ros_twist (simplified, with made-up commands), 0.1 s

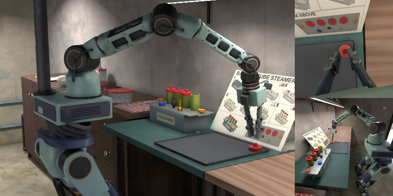R 570 -384 858, 20 4 -98, 15 -99 -1, 25. Base. Camera -650 -1540 1283, 53 83 -17, 84 -54 -1

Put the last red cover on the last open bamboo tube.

twist: {linear: {x: 0.000, y: -0.002, z: -0.009}, angular: {x: 0.00, y: 0.00, z: 0.00}}
gripper: {position: 0.025}
cmd_vel: {linear: {x: 0.000, y: 0.000}, angular: {z: 0.00}}
